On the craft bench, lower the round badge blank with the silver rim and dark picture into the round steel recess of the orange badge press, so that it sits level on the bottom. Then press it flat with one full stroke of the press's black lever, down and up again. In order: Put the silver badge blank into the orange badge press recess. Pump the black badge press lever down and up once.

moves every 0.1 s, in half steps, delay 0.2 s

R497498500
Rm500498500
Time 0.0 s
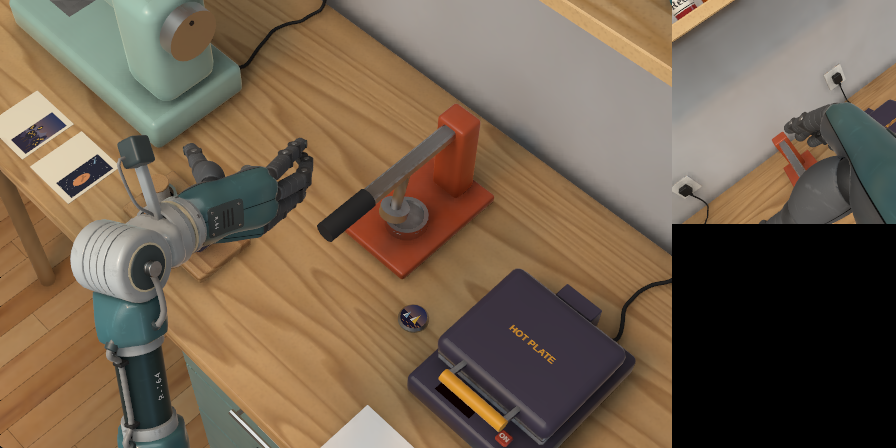C556 R471738435499543591600502500096t515488623i521606624m504606625r487607622l472604602e444786345

Ri498500500m500481499r500489501l500498501
R496498501i496500500m500456485r500458494l502476507
Ri495500500m502446462r502437467l506446496
Rm502461457r503452448l507440467
Ri498500500m502484471l505464455
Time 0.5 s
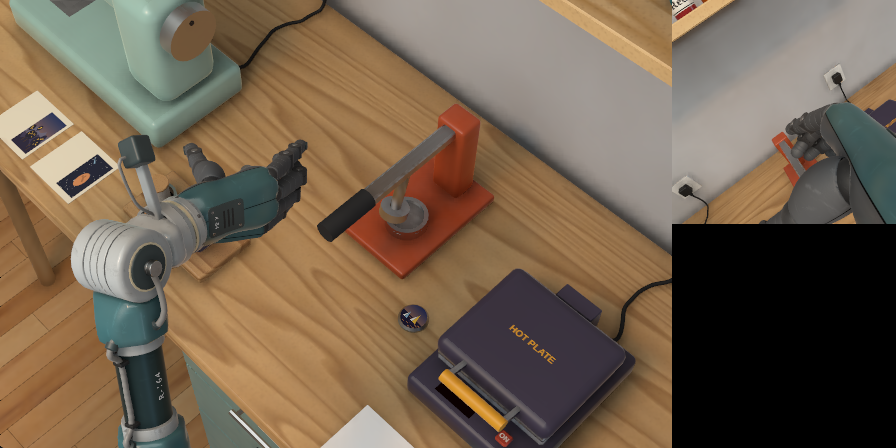C556 R471738435499543590600502500085t515488623i518605624m504570616r487574619l473587608e444786345

Rr501497481l501491466
Rm500499494r500500496l500501485
Ri500499500m500500495r500500495
R510524499497502500500t500506502i500494502r500501496
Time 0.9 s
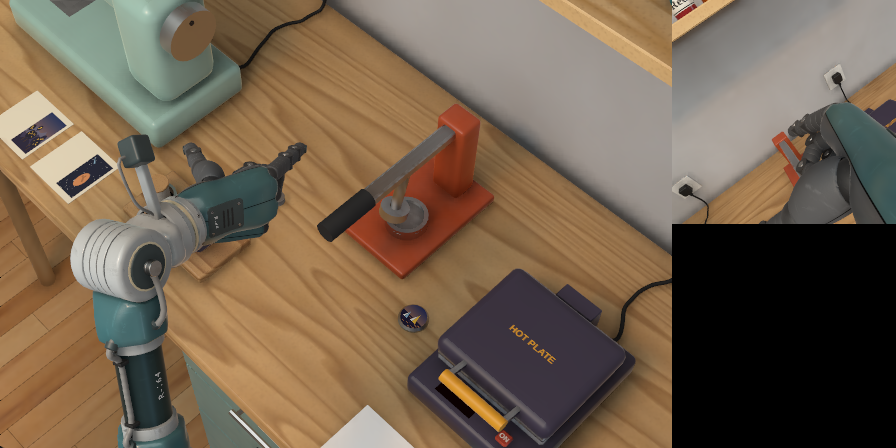C556 R471738435499543590600502500072t515488623i515605624m506543579r490539570l479538563e444786345

R530564497490506501500t500511501i500489501
R544594495484510501500t500511501i500485498
R548602497484512501500t500510499i500489495
R547602498484512501500t500509495i500490488
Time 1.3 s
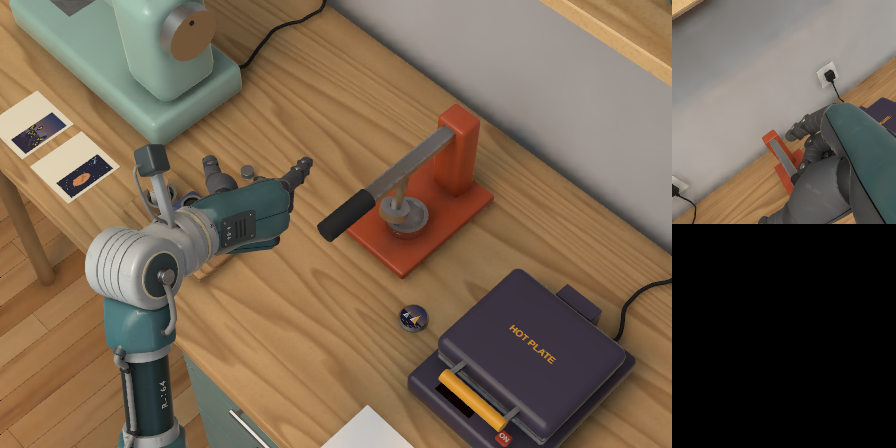C556 R475746435502547588600502497058t515496625i515595626m506543574r490540566l479538560e442788343

R547602498483510502500t500511488i500495492
R548600497483510502500t500510485i500496493
R548600497484512501500t500505492i500499498
R548600497484512501500t500505500i501492495m500500499r500500499l500501498e482518495
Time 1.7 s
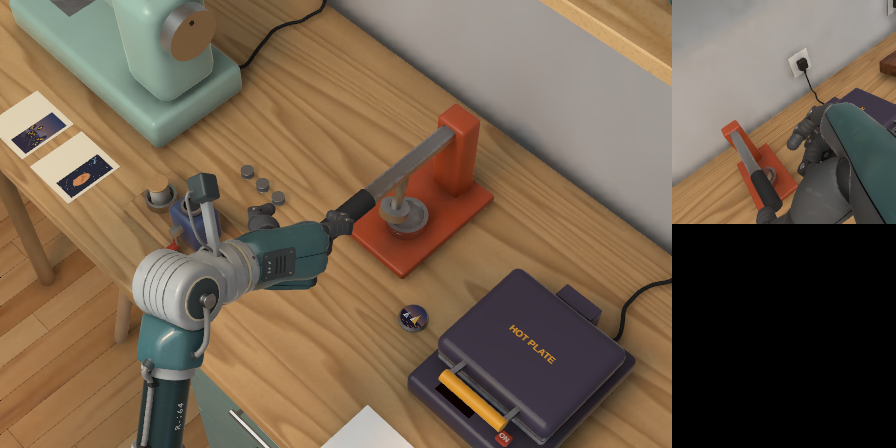C556 R486768434507557582599503489037t516511616i515582615m506543574r490540566l479538560e436795338

R547600498486512502500t500501498i500498496m500500501r499500500l500501500e485516498
R548596497486510502500t500503498i500498501m500500499r500500499l500500499
R547596498487510501500t500508496i500495501m500500497r500500497l501500498
R544592498487510501500t500499501i500500499m501500500r501500500l501500500
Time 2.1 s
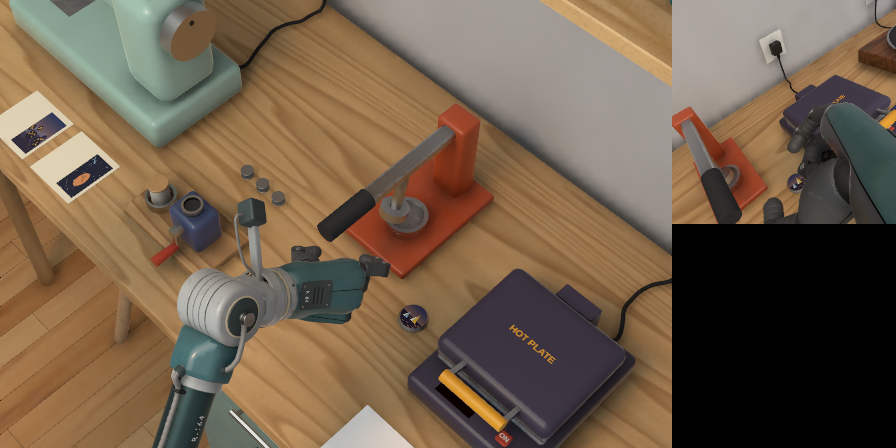C556 R497790433513565575598502481030t516516610i516577610m506543574r490540566l478539559e432799338

R541588498487510501500t500501501i500497497m500500499r500500499l501500500
R540582496489508499500t500503500i501496496m500500497r500500497l500500498
R538578498490506501500t500497499i500503500m500500501r500500501l500500501
R536572498492506500500t500495498i499506500m500500503r500500502e499508520
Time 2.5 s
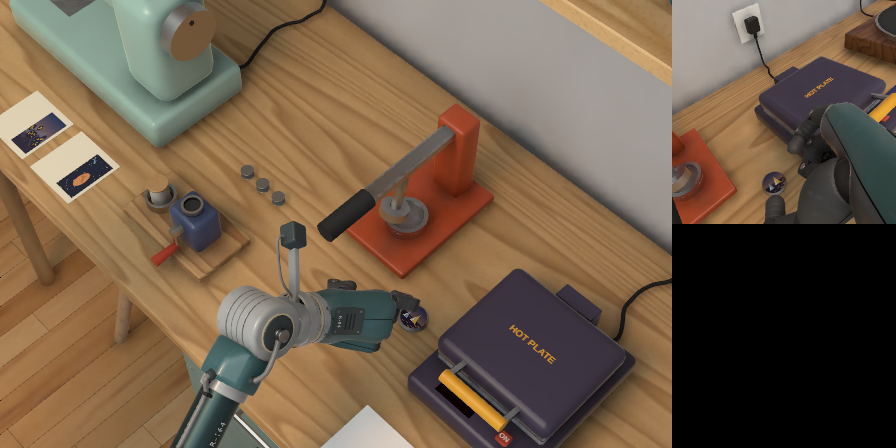C556 R507809432516572567597501475026t515518610i516574609m506543572r490540564l479539558e430803341

R533566498492508500500l500500502e502506520
R523548498494506500500r500500501
R508522500
hold
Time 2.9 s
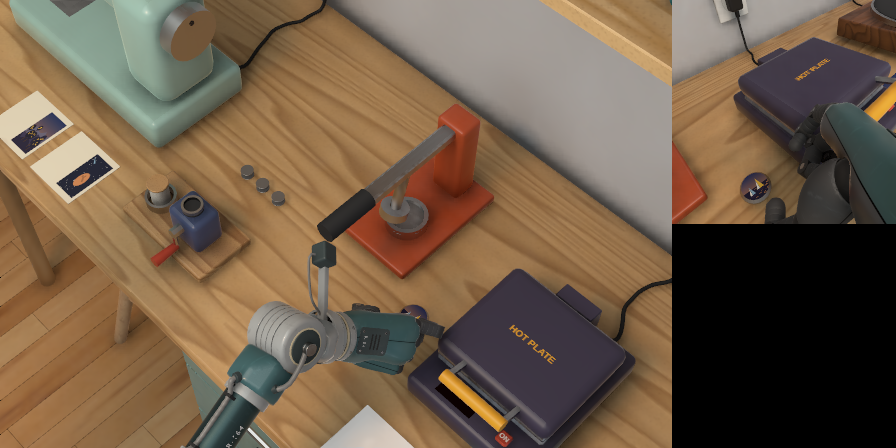C556 R515825431519576562596500471031t515515608i516579608m506543574r490540565l479539559e429805345

hold
R497504500499502501500i499502501
R491506514497504503500i499503501
R484512530496506504500
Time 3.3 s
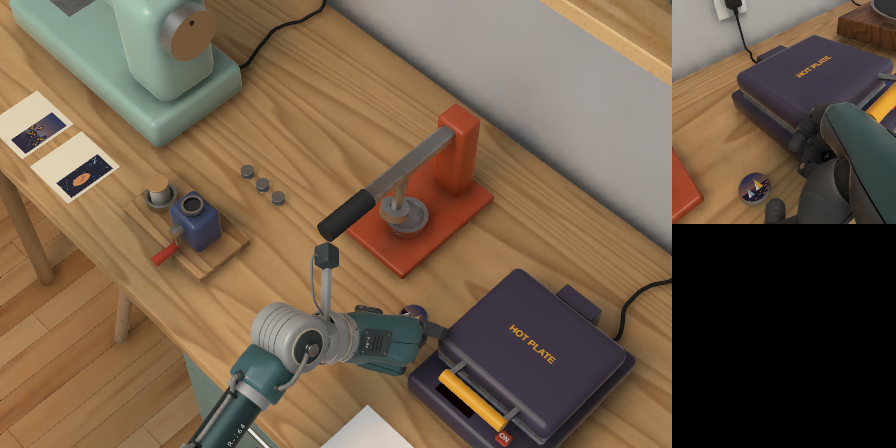C556 R515825432520576562596499471031t516515608i516577608m506544574r490540566l479539559e429806346

R490520536494508505500i499502500
R501524534491508505500i500500499
R513532529491508505500i500499500
R520536525493508504500i500499500
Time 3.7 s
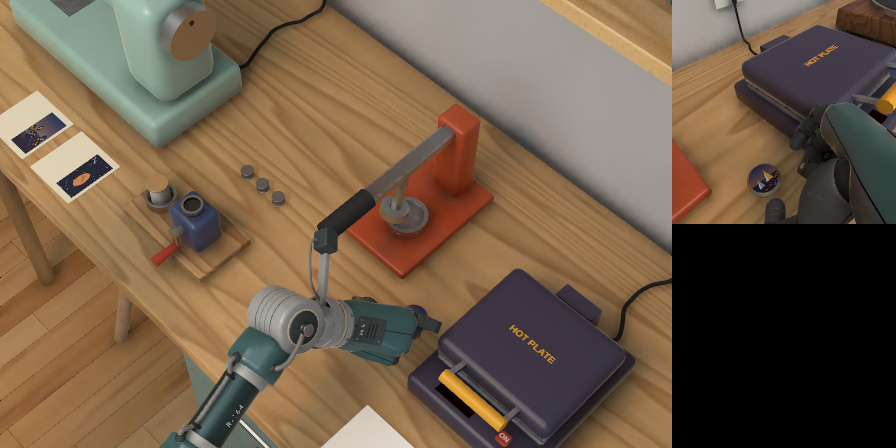C556 R514829437520579557594500466032t516515608i515580609m506544574r490540566l479539559e429808352

R522540521491506502500
R520540517491506502500
R514538512
R508532506
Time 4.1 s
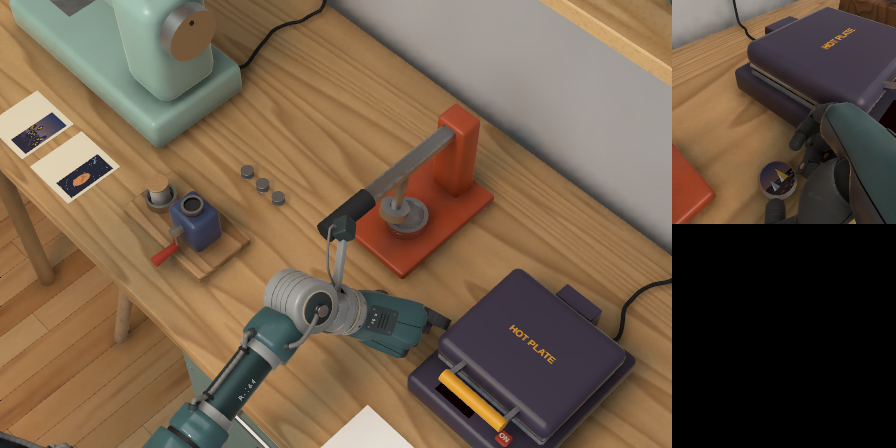C556 R519838442520583551592501462032t516515608i516579609m506544574r490540566l479539559e431808363

R504524502
R500518500
R499512499
hold
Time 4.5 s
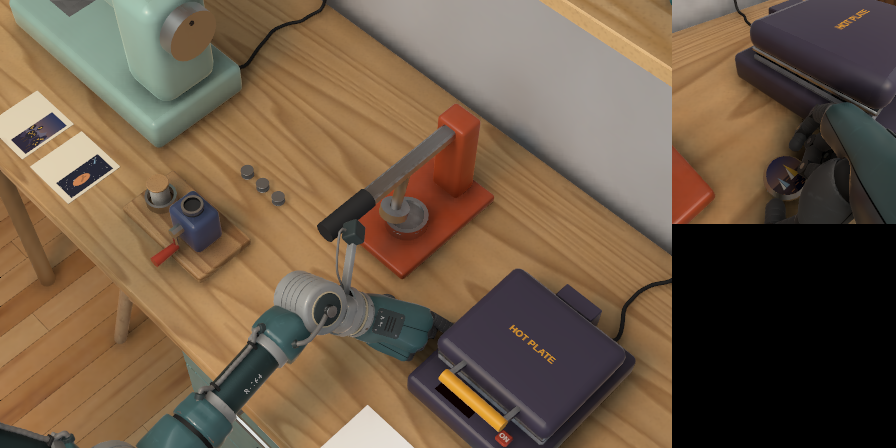C556 R521844443521584550592501461032t515515608i516579609m506544574r490540566l479539559e430808367

hold
Rt500505499i500496499
hold
hold
Rt501505499i501495500
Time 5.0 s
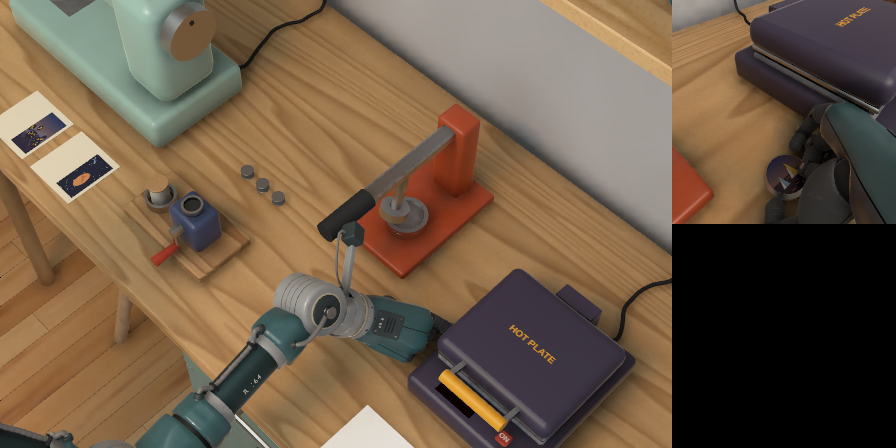C556 R521845443521584550592500461030t516515607i516578608m506544574r490540566l479539559e430809368

hold
Rt500503500i500495501
Rt499500500i500498500
R496502501t499503499i500496499m500500497r500500498l500500498
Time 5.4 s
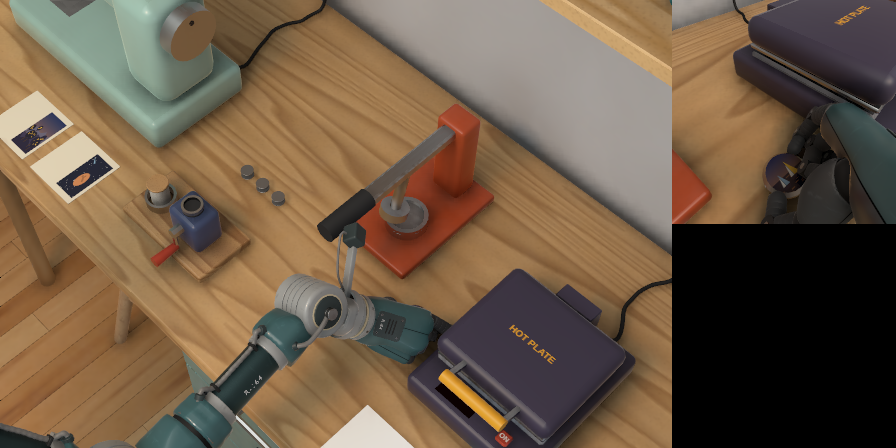C556 R521845443521584550592501460024t517520607i517573607m506544574r490540566l479539559e430809368

Rt500506498i501494498r500500497l501500497
Rm500500497
Rt500507498i501493498m500500497r500500497l501501497
Rm500500497r500500497
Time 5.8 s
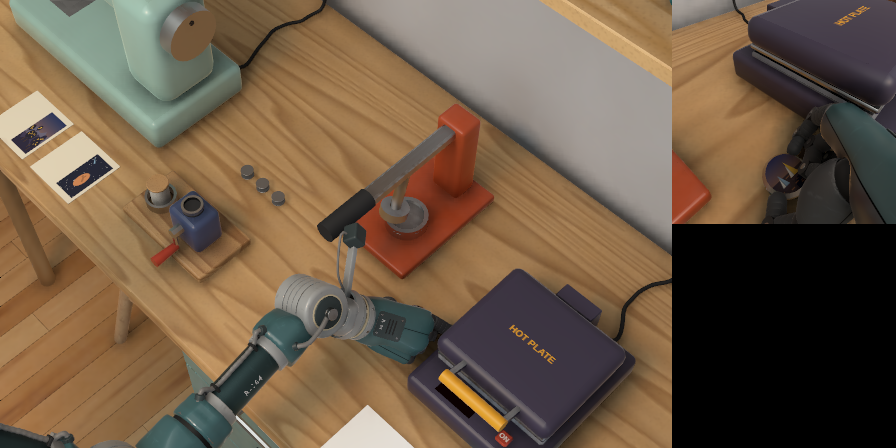C556 R521845443521584550592501460024t516520607i517573608m506544572r491540564l479539558e430809368

Rm500500497l500500498
Rm500500497r499500497l500500498
hold
R496492501503500500500m500500497r500501497l500501498
R496476501504500499500
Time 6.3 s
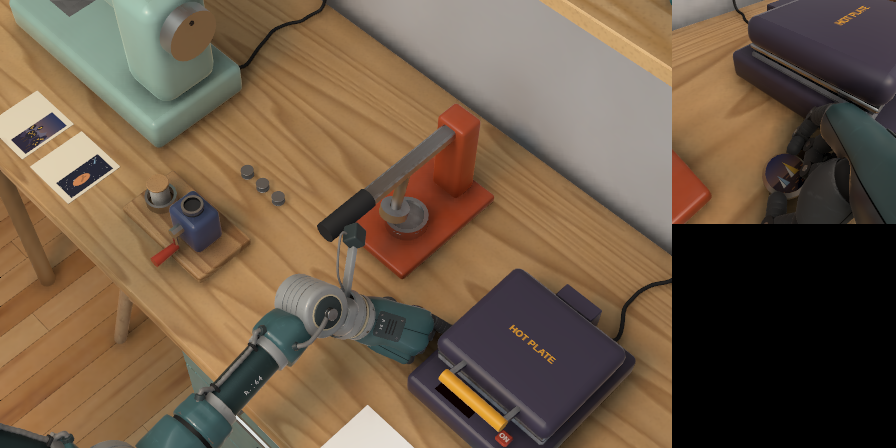C556 R521845443521584550592501460024t517520607i517573608m506544567r490540560l479540554e430809368

R493462501507502496500i501494498m500501497l500501498e502498487
R484456506510506493500t500504499i500496499r499501499l500501499e496502487
R471464513513510491500t500503499m500501501r499502500l500500501
R459474523515516489500m500500502r500501501
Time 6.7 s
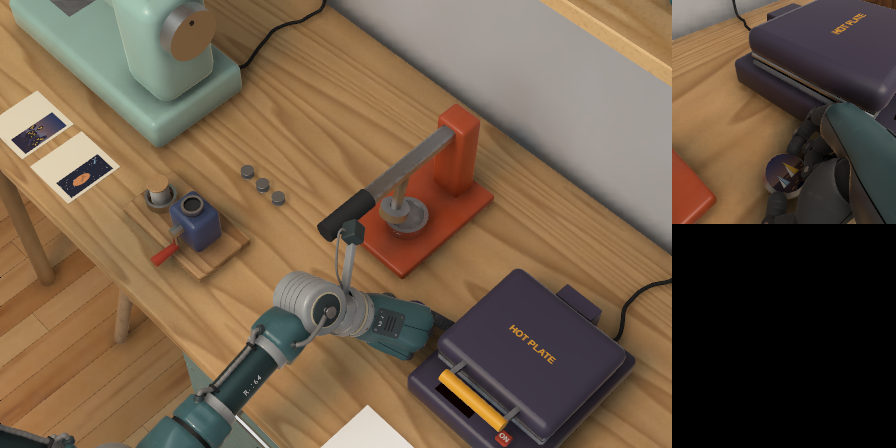C556 R521841443522582552592501460024t517520607i517573608m506544564r490541557l479541552e430809366

R447482531518522490500m500499503r500500502
R441484539519526488500l501500501
R445484549521526487500t500504499i501495498
R454488563519524485500t500505499i501494498m500501499r500501499e461520562
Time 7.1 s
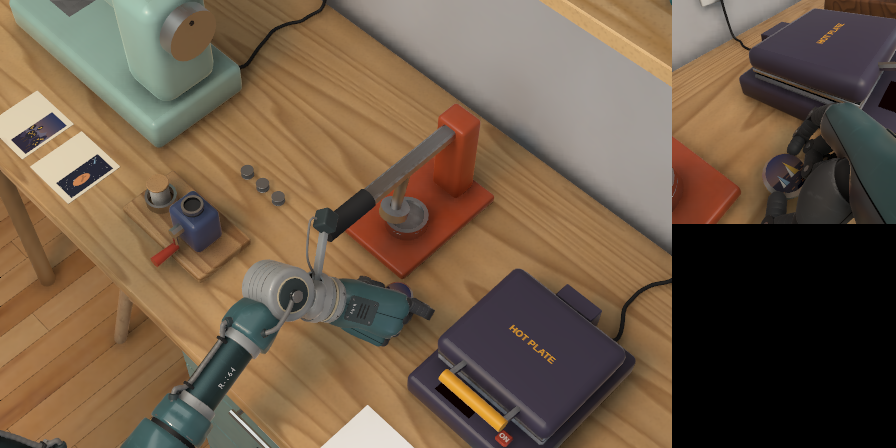C556 R514835448533575557587500450024t517520607i516573608m506544565r490542558l478541553e425813367

R469492571516520488500t500504499i501495498m500501498l500500499e475506571
R488498570512516492500t500503499i500496499m500500499e489494572
R499500552506508495500m500500501r500500501l500500501
R499500525r500499501
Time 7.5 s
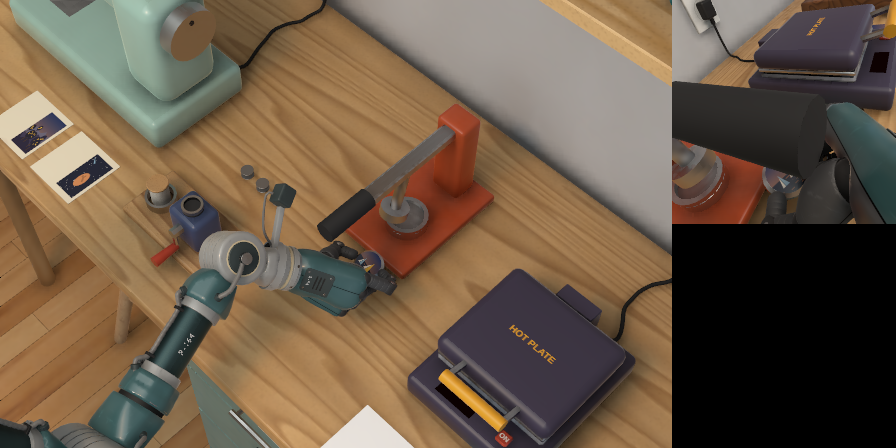C556 R505832460550563560577500436024t517520607i517573608m506545565r490542558l479541553e416818379

R498498504
hold
hold
hold
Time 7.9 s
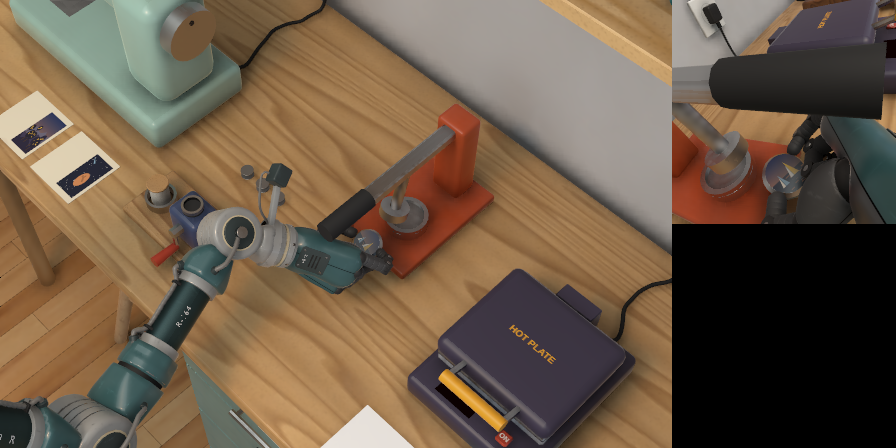C556 R505833467553560560575500433024t517520607i516573608m506545566r490542559l478541554e416817386

hold
R496498498
R496498498500502500500
hold
hold
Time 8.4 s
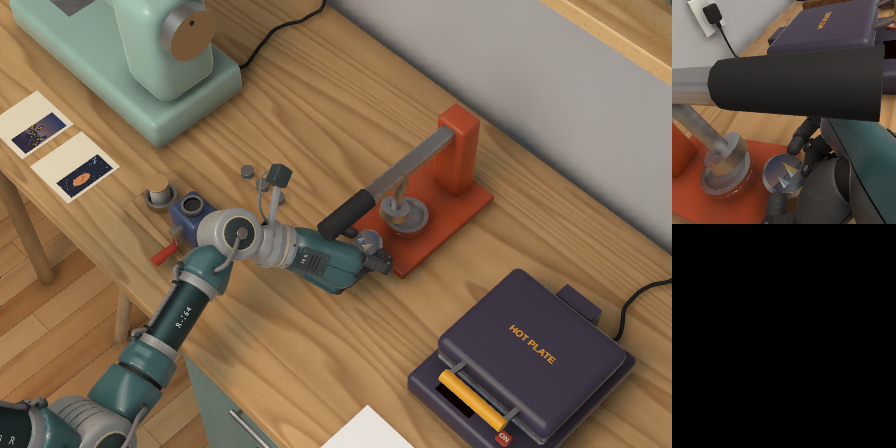C556 R505833466553560559575500434024t517520607i516573608m506545566r490542559l478541554e416817386

hold
R512502519500502500500e523480517
R526506538500504500500e535466539
R536504543m500499501e531462550
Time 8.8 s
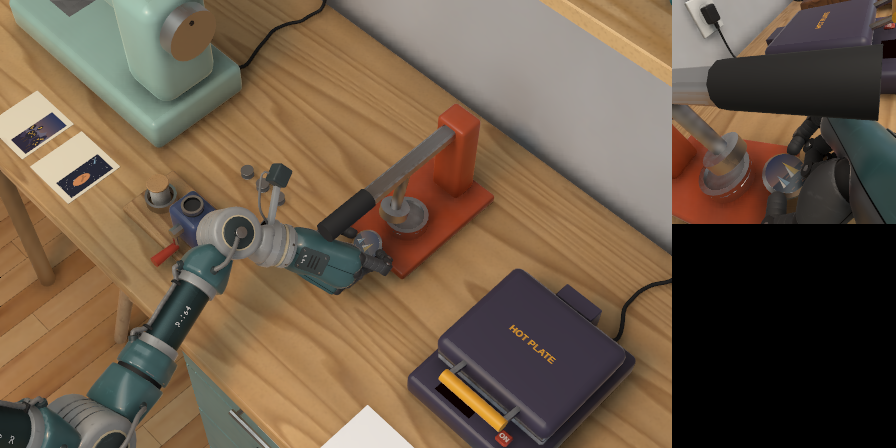C556 R505833467553561559574500433024t517520607i516573608m506545566r490542559l478541554e416817386

R532504536500502500500t500504499i501495498e520468546
R527498527503502497500t500505499i501494498m500500499r500501499l500500499
R523496522506500495500m500501498r500501498l500500498
R519494521508500490500t500504499i501496498
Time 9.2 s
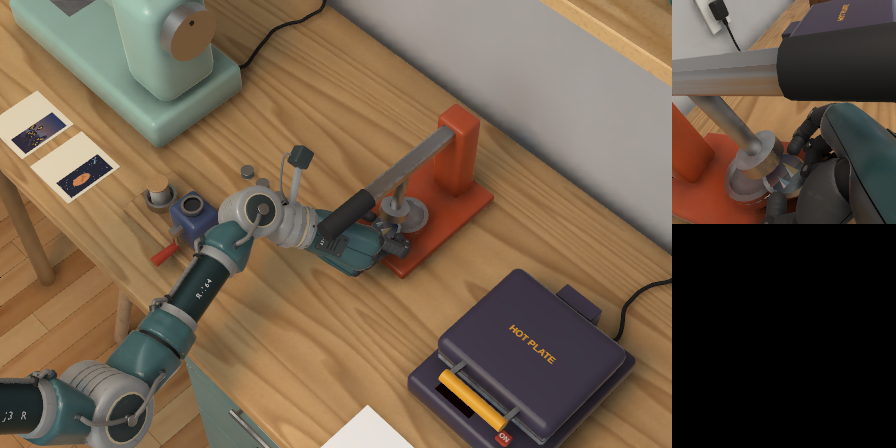C556 R513834475555560558572500431024t517520607i517573608m506544567r490542559l478541554e421810394

R518494517511500488500t500503499r499500500l501500500
R512496516512500489500m500499501r500499501l501500501
R509496513510500491500i500496499r500499502
R507498510504500496500l500500501
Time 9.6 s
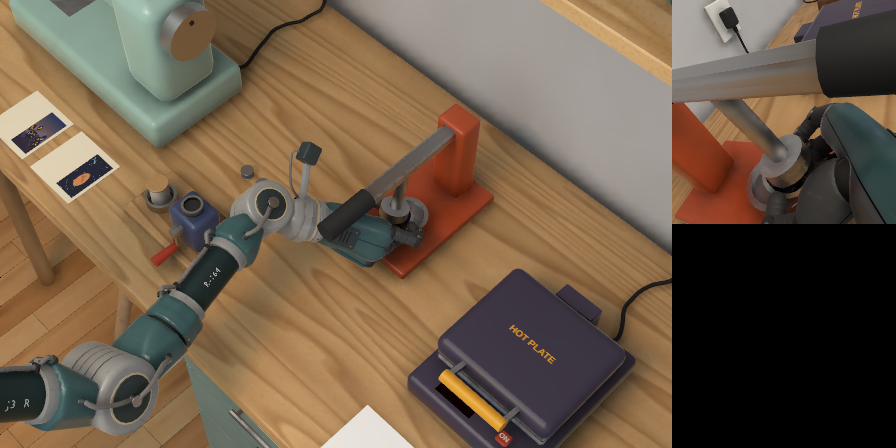C556 R518833479559553561572500431024t517520607i517573607m506545565r490542558l478541552e423807399

R505504506497500503500
R504506504491500508500
R501508504487500512500
R499508501484500515500
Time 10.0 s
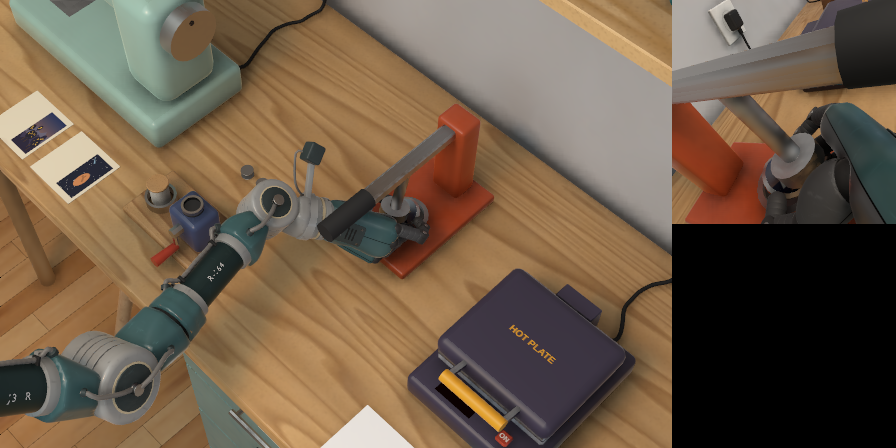C556 R520834481559551562572500431024t517520607i517573608m506544566r490542559l478541553e423805402

R499504501482500516500
R497502500488500511500
hold
hold
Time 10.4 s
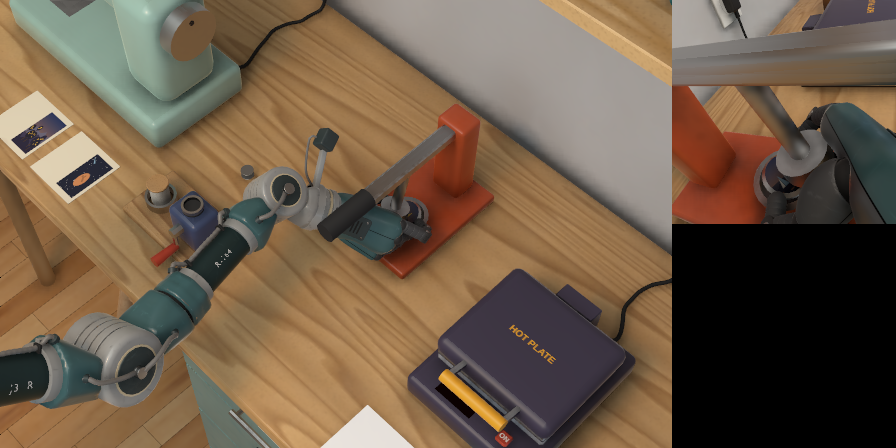C556 R520836482553564556572500431024t517520607i517573608m506544566r490542559l478541553e425801406

Rt500504499i501495499
Rt500503499i501496499
Rt500501500i500499500
Rt500499500i500501500
Rt499498500i499502500
Rt498498500i499503500
Rt499497500i499504500
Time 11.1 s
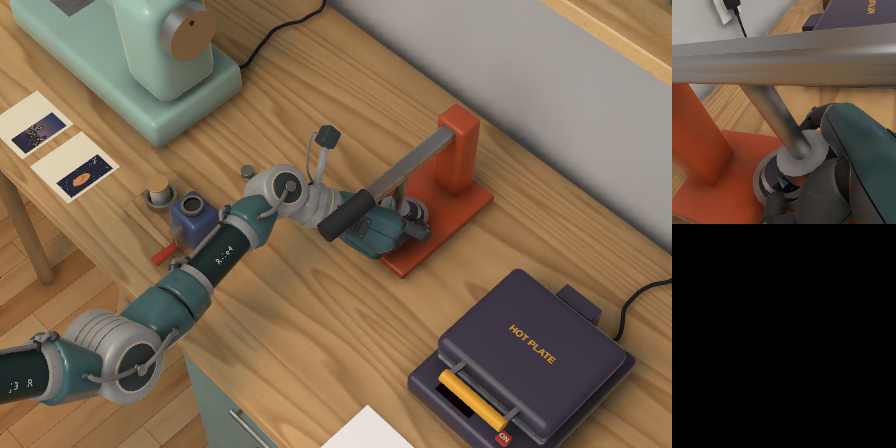C556 R520836481553564555572500431024t518519607i517573607m506544566r490542559l478541553e425800407

Rt498496501i499505500
Rt498496501i499505500
Rt498497501
Rt498497500
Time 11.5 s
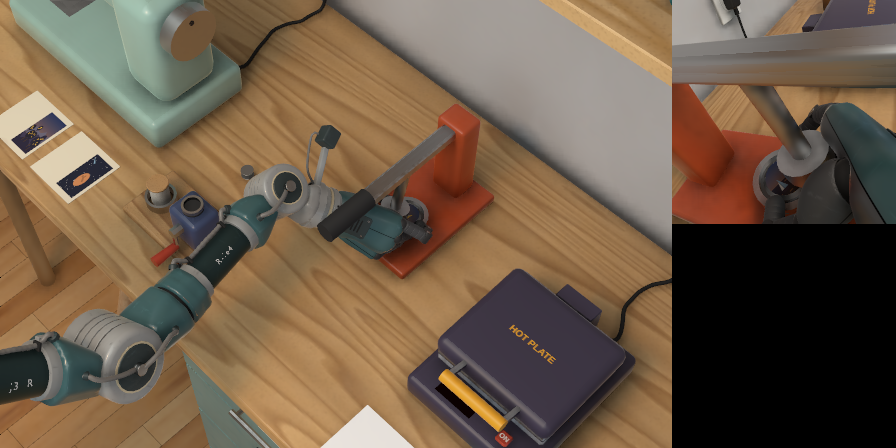C556 R520836481553564555572500431030t517516607i516577607m506544566r490542559l478541553e425800407

Ri500501501
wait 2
R493498495503500497500
R486494491507500493500
R474490477
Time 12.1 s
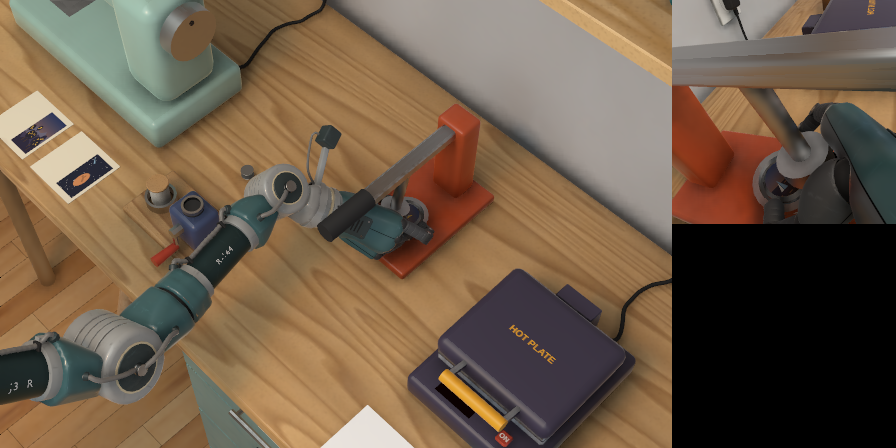C556 R520836481553564555572500431033t516514608i516579608m506544566r490542559l478541553e425800407

R459488464504500496500i500499500
R439488444501500499500t501502500m500500503r500500502l500499502e476554425
R423488429499500501500m500500506r500498503l501498503e471558413
R415488423497500503500m500500506r500498504e464554412
